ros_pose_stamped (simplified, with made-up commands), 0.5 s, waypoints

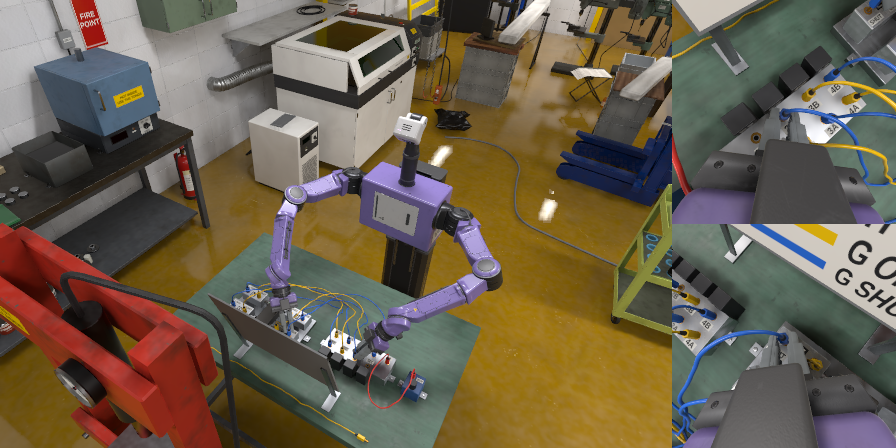R 708 -104 938, 39 49 -77, 78 -63 0, 15. L 641 157 920, 45 -44 -78, -71 -71 -1, 15. Base. Camera 1423 556 2244, -64 -42 -64, -56 83 2
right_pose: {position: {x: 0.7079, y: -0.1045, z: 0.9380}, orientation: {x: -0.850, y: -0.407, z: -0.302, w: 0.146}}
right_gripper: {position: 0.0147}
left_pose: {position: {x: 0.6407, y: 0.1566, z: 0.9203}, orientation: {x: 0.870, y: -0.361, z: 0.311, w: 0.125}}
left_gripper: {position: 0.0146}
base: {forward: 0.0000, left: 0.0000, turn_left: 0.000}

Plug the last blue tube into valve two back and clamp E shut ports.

right_pose: {position: {x: 0.7082, y: -0.1043, z: 0.9179}, orientation: {x: -0.854, y: -0.406, z: -0.292, w: 0.144}}
right_gripper: {position: 0.0000}
left_pose: {position: {x: 0.6421, y: 0.1559, z: 0.9013}, orientation: {x: 0.875, y: -0.361, z: 0.298, w: 0.124}}
left_gripper: {position: 0.0000}
base: {forward: -0.0001, left: 0.0000, turn_left: 0.000}
